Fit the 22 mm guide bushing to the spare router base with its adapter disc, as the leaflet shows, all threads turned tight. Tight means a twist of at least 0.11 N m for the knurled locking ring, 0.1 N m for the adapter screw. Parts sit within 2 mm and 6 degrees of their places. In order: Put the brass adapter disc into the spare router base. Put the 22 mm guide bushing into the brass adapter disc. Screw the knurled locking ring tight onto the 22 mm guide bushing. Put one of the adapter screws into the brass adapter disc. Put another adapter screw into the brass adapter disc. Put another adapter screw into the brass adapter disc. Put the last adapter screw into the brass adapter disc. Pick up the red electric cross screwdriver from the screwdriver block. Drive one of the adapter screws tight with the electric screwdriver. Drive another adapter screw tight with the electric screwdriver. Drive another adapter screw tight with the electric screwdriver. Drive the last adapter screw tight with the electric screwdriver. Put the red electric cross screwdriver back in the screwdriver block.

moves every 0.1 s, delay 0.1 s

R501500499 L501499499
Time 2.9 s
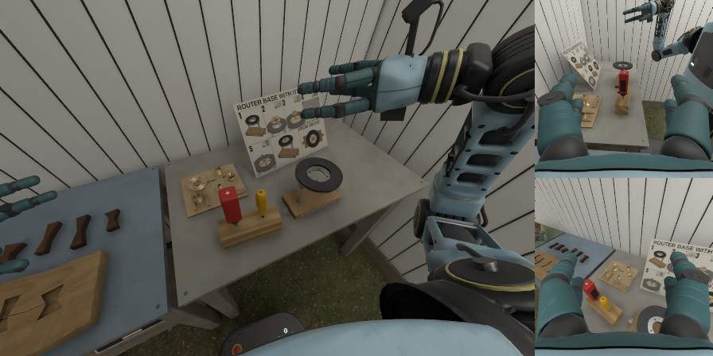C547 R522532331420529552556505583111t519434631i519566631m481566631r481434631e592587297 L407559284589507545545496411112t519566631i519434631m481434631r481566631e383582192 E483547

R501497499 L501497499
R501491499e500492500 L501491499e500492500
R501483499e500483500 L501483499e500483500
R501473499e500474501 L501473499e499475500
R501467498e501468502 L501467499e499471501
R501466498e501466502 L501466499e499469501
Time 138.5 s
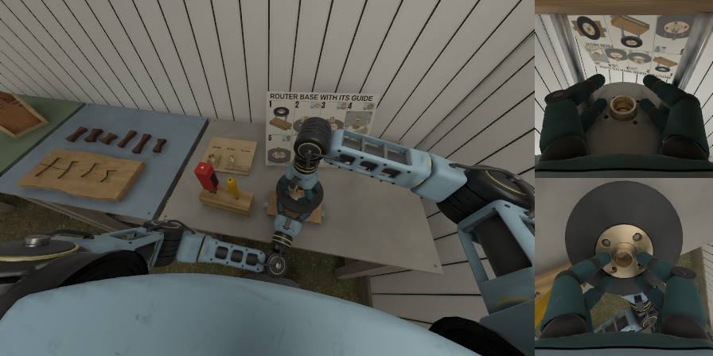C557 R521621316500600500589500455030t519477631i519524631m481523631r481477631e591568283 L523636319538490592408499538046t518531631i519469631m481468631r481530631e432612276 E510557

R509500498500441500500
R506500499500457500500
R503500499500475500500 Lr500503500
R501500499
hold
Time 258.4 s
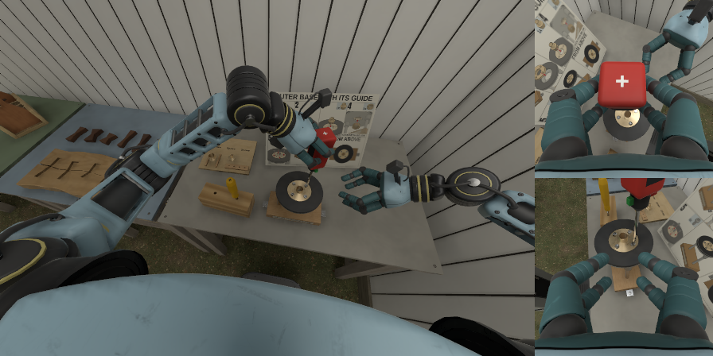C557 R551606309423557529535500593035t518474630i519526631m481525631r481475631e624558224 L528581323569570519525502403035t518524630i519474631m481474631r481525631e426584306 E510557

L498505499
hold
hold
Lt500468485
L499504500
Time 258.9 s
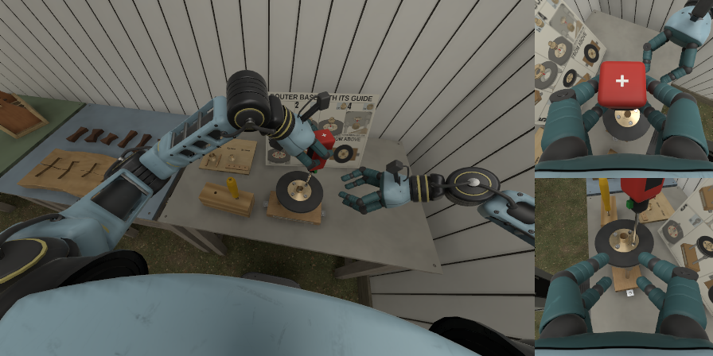C557 R552606309423557529535500593035t518474630i519526631m481525631r481475631e624559225 L528581323569570519525502403035t519524630i519474631m481474631r481525631e426584306 E510557

hold
hold
hold
L500505500
hold
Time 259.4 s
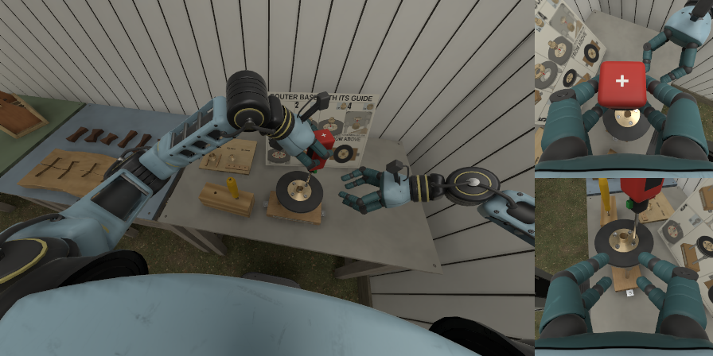C557 R552606309423557529535500593035t518474630i519526631m481525631r481475631e624559225 L528581323569570519525502403035t519524630i519474631m481474631r481525631e426584306 E510557

hold
hold
hold
hold
L499505499
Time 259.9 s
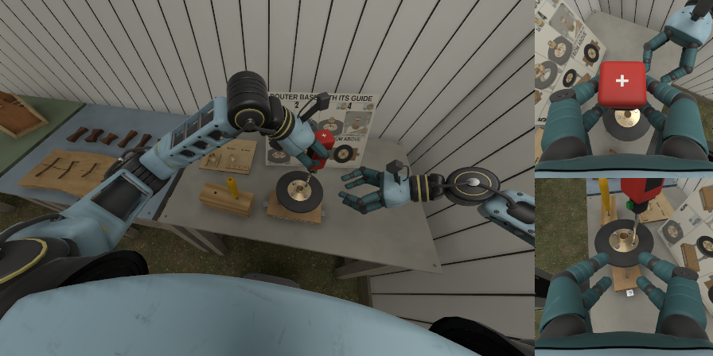C557 R552606309423557529535500593035t518474630i519526631m481525631r481475631e624559225 L528582323569570519525502403035t519524630i519474631m481474631r481525631e426585306 E510557

hold
hold
hold
hold
hold
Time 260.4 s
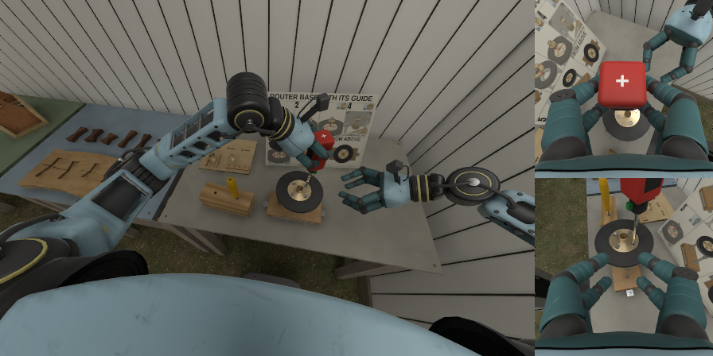C557 R552606309423557529535500593035t518474630i519526631m481525631r481475631e624559225 L528582323569570519525502403035t519524630i519474631m481474631r481525631e426585306 E510557

L500505500
hold
hold
hold
hold
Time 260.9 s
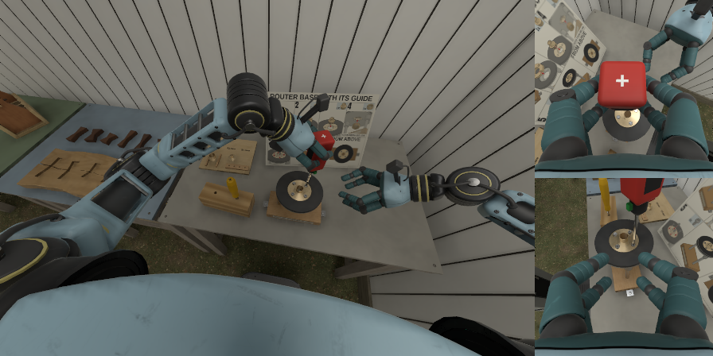C557 R552606309423557529535500593035t518474630i519526631m481525631r481475631e624559225 L528582323569570519525502403035t519524630i519474631m481474631r481525631e426585306 E510557

hold
L499505500
hold
hold
hold
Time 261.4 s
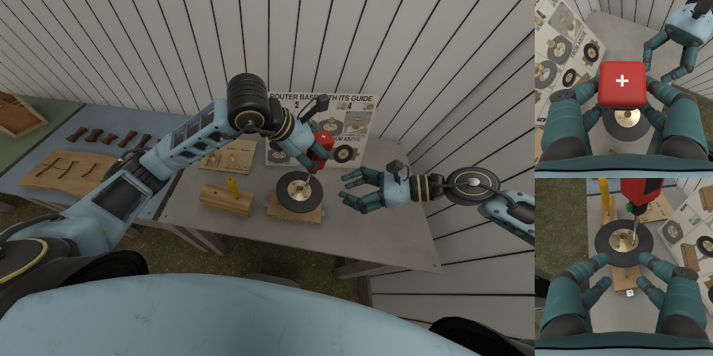C557 R552606309423557529535500593035t518474630i519526631m481525631r481475631e624559225 L528582323569570519525502403035t519524630i519474631m481474631r481525631e426585306 E510557

hold
hold
hold
hold
hold
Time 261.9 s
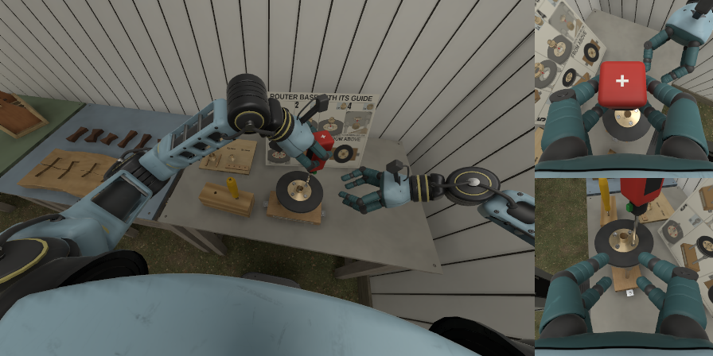C557 R552606309423557529535500593035t518474630i519526631m481525631r481475631e624559225 L528582323569570519525502403035t519524630i519474631m481474631r481525631e426585306 E510557

hold
Lt500468486i500550465m500549465
hold
hold
Lm500548467
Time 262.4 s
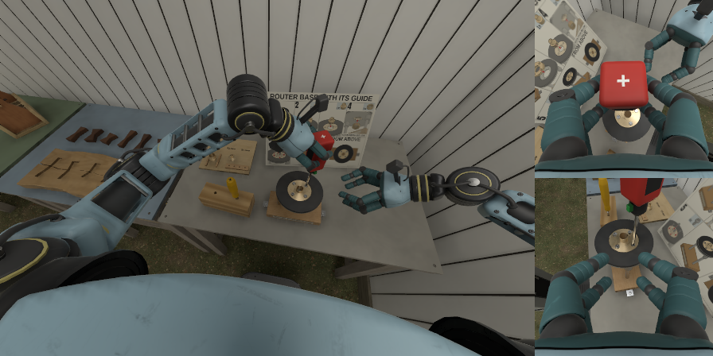C557 R552606309423557529535500593035t518474630i519526631m481525631r481475631e624558225 L528583323569570520526501404035t519525630i519474631m481475630r481526631e426585306 E510557

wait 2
L500501499
L500499499500501501500
L500498499500498500500
L500498499500495500500
L499497498
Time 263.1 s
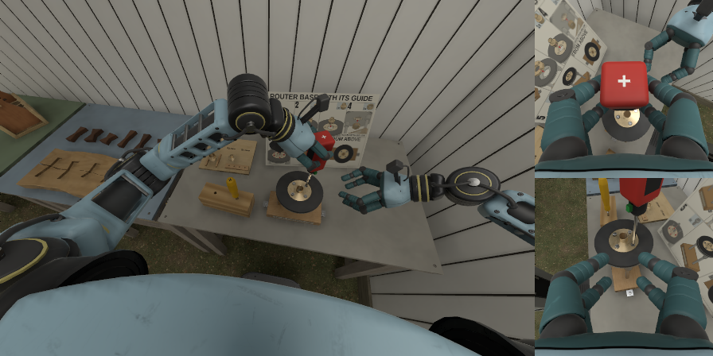C557 R552606309423557529535500593035t518474630i519526631m481525631r481475631e624558224 L528582323568570521528501404035t519525631i519475631m481475630r481526631e426585306 E510557

L499495498
L498493498
L498491499
L494489500500501500500
L489488501500502500500
